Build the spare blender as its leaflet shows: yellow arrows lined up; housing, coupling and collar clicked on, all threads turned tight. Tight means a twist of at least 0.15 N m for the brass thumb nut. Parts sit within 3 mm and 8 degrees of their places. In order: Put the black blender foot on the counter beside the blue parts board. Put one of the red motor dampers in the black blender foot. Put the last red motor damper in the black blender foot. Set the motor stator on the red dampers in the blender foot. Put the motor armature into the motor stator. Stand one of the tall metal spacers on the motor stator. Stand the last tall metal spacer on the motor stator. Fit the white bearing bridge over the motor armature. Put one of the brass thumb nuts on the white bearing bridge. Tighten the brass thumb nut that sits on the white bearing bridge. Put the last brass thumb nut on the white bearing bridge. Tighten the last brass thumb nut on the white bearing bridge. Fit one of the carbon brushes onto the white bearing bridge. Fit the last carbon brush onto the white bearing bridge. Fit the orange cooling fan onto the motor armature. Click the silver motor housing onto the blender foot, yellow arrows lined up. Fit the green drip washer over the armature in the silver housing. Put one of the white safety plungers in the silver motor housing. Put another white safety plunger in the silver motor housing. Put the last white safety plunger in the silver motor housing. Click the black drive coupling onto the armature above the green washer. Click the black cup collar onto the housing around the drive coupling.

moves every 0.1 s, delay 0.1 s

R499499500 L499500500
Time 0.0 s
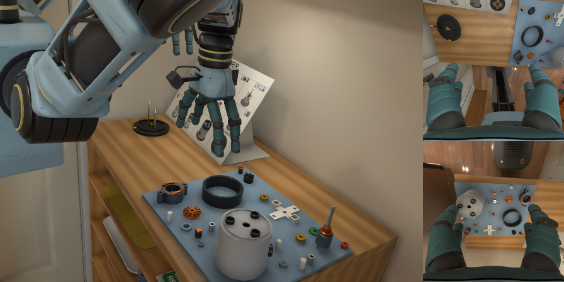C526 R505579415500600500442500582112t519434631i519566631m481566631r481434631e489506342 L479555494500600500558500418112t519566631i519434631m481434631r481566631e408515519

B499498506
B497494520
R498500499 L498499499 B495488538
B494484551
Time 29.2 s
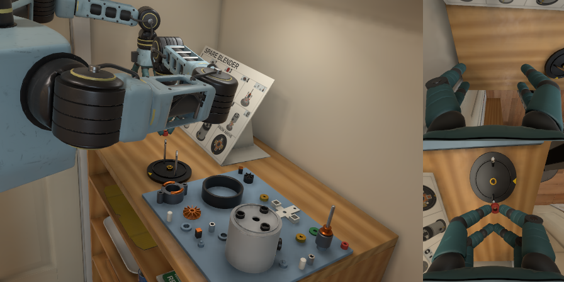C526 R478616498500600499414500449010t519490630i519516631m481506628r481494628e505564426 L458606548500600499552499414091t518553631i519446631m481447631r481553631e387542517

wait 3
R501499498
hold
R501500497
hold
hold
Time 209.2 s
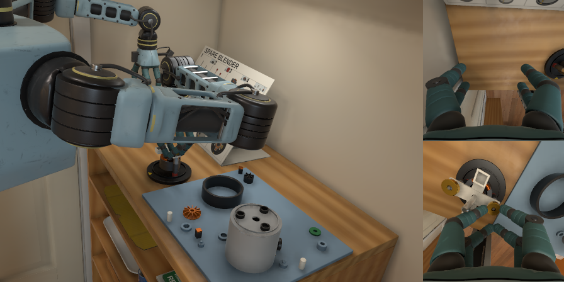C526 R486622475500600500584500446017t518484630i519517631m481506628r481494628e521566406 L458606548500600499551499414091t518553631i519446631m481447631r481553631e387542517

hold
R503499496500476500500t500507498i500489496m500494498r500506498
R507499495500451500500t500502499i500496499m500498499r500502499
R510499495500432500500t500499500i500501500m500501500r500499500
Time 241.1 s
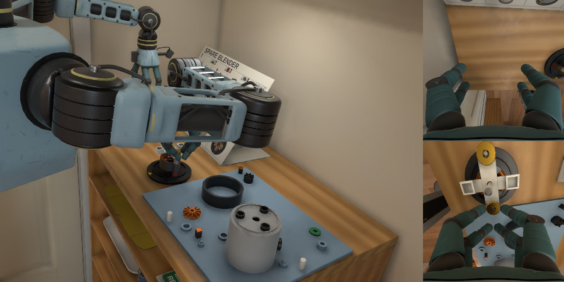C526 R491622475500600500584500554025t518479631i519520631m481509629r481490629e522564405 L458606548500600500552499414091t518553631i519446631m481447631r481553631e387542517

R506499506501440500500t500501500i500500499m500509502r500492502
R505498507501439500500i500499500m500509502r500492502
R503498508500439500500i500500501
R502499507500449500500r500497501
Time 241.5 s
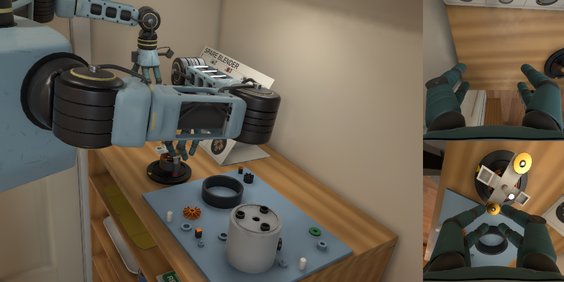C526 R493622477500600501532499595024t518480631i519520631m481518630r481482630e522563406 L458606548500600500552499414091t518553631i519446631m481447631r481553631e387542517

R500499504500467500500
Rm500501500
Rr500499500
hold
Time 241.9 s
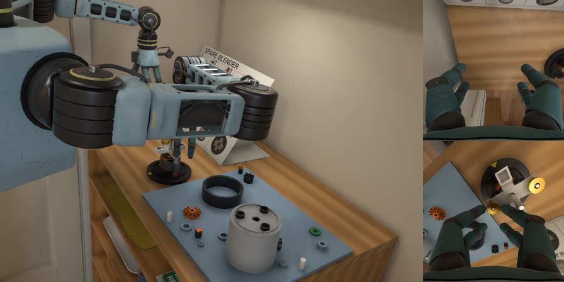C526 R494622479500600500496500600024t518480631i519520632m481520631r481480631e521562407 L458606548500600499552499414091t518553631i519446631m481447631r481553631e387542517

hold
Rt500504500i500494499m500496500r500505500
hold
Rt500504500i500494499r500505500
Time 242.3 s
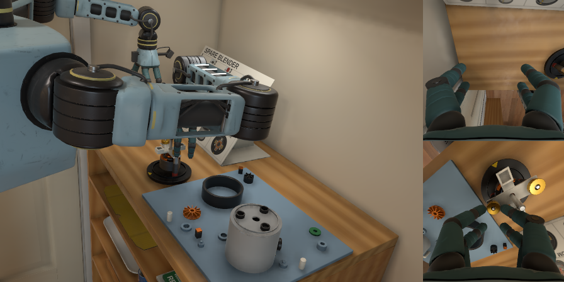C526 R494622479500600500496500600020t518482631i519518631m481519631r481482631e521562407 L458606548500600499552499414091t518553631i519446631m481447631r481553631e387542517

Rt500499500i500499500m500496500r500505500
Rm500496500r500505500
Rr500505500
Rm500496500r500505500
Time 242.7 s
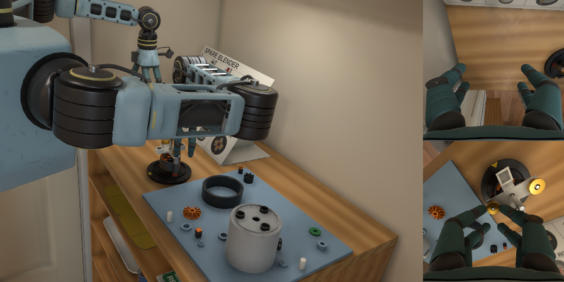C526 R494622479500600500496500600020t518481631i519518632m481514631r481488631e521562407 L458606548500600499552499414091t518553631i519446631m481447631r481553631e387542517

Rm500496500r500505500
Rm500496500r500505500
Rm500496500r500505500
Rm500496500
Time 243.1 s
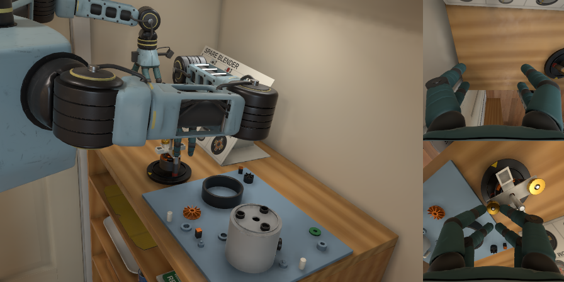C526 R494622479500600500496500600020t518481631i519518632m481510631r481493631e521562407 L458606548500600499552499414091t518553631i519446631m481447631r481553631e387542517

Rm500496500
Rm500495500
Rt500510496i500483493m500485492r500516491
Rt500521491i500468483m500472481r500530479
Rt500527485i500459472m500463469r500539467
Rt500525487i500461473m500465471r500537469
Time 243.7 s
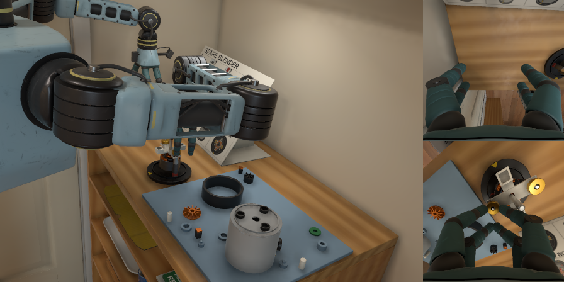C526 R494622479500600501496499600010t518487629i519513630m481505630r481496631e521562407 L458606548500600499552499414091t518553631i519446631m481447631r481553631e387542517

Rt500518490i500470480m500467474r500536472
Rt501519490i500469479m500466473r500537471
Rt501520490i500468478r500537470
Rt501521489i500467477m500465471r500538469
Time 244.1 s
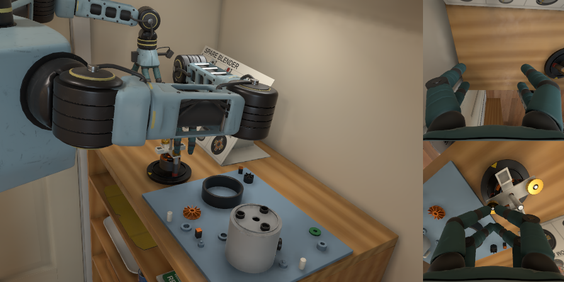C526 R494621479500600501496499600004t518489628i519509628m481505630r481496631e521562407 L457606548500600499552499414091t518553631i519446631m481447631r481553631e387542517

hold
hold
R500503497500508500500
R500503496500516500500
R500503495500522499500
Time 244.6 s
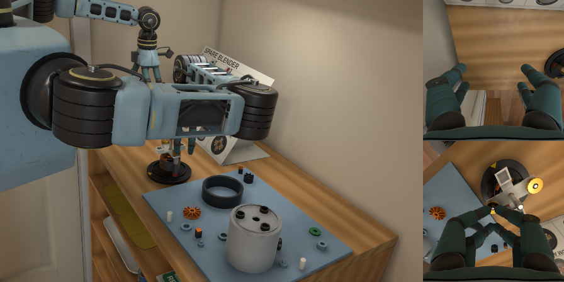C526 R494621479499600501500499600004t518489628i519509629m481505630r481496631e522562407 L457606548500600499552499414091t518553631i519446631m481447631r481553631e387542517

R499502494499525499500
R499503494499526499500
R499503494499527500500
R498503494500527500500
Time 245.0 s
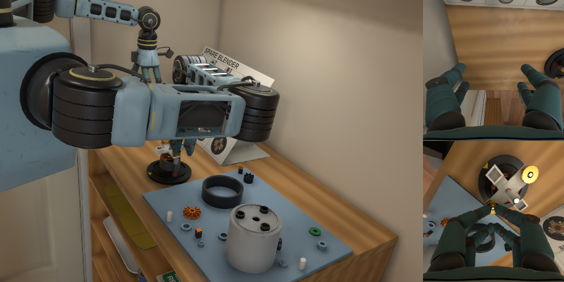C526 R493621478500600501527499596005t518489628i519510629m481505630r481496631e522562406 L457606548500600499552499414091t518553631i519446631m481447631r481553631e387542517

R498503494500526500500
R497503495499526499500
R497503495499526500500
R497503495499527500500
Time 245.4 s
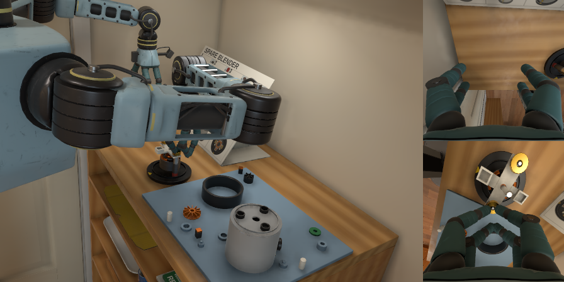C526 R493621476500600501553499585005t518489628i519510629m481505630r481496631e522563405 L458606548500600500552499414091t518553631i519446631m481447631r481553631e387542517

R497503495499527500500
R496503495499526500500
R496503496499526499500e500499500
R496503496499526500500
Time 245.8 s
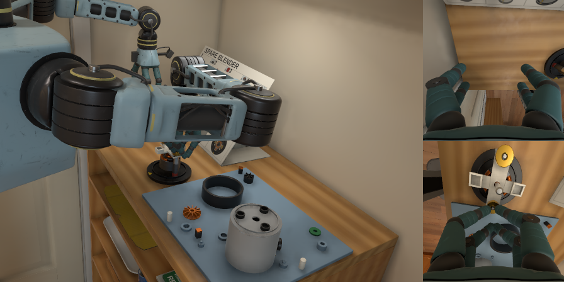C526 R492621475500600501576500565005t518489628i519510629m481505630r481496631e523564404 L458606548500600500552499414091t518553631i519446631m481447631r481553631e387542517

R495503496499527500500
R495503497499527500500
R495503497499527500500
R495503497500526500500
